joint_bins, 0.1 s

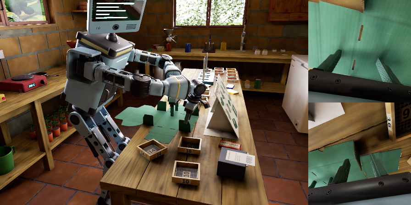R joints 103 15 -84 49 -91 94 44, 602 -151 848, -23 5 -97, -17 -98 0, 50. L joints 101 26 -100 94 75 -75 -118, 486 104 775, 0 0 -100, -15 -99 0, 90. Torso joints 421. Base. Camera 713 -1303 1406, -24 90 -37, 97 25 -2

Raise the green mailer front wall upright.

126 128 127 128 127 125 128 116 128 128 128 128 128 128 128 208 128 128 128 128
